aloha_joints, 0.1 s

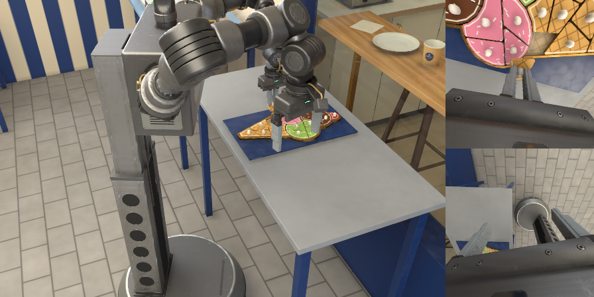R joints 157 45 -136 117 -80 41 -163, 410 -380 1285, 0 0 -100, -77 -64 0, 110. L joints 90 56 -116 127 -69 -15 -84, 376 356 925, 0 1 -100, -88 -48 -1, 13. Torso joints 826. Base. Camera 317 -1295 1945, -7 79 -61, 100 7 -3
[1.576, 0.977, -2.028, 2.210, -1.204, -0.269, -1.459, 0.11, 2.745, 0.788, -2.375, 2.038, -1.393, 0.721, -2.844, 1.00, 0.826, 0.000, 0.000, 0.000]

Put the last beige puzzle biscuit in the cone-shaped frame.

[1.541, 0.871, -2.012, 2.234, -1.207, -0.291, -1.427, 0.11, 2.746, 0.787, -2.373, 2.040, -1.392, 0.722, -2.841, 1.00, 0.826, 0.000, 0.000, -0.001]
